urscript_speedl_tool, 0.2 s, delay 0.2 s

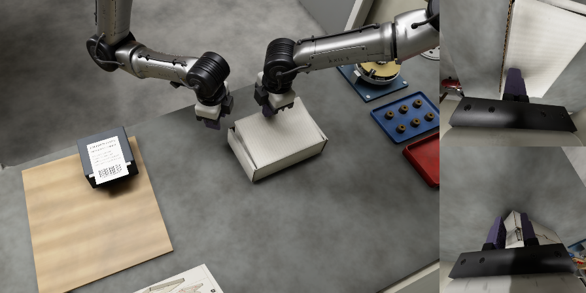R 6 768 555, 10 99 5, 32 -8 94, 30. L 146 753 573, 0 100 0, 44 0 -90, 0. Base. Camera 866, 2 85 52, 100 -2 0

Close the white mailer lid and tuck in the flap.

speedl(in_tool([0.004, -0.092, -0.022, -0.28, 0.14, 0.61]), a=5) # right
rq_move(174) # right
speedl(in_tool([0.002, -0.009, 0.074, 0.00, 0.00, 0.00]), a=5) # left
rq_move(254) # left
set_base([0.000, 0.000, 0.00])
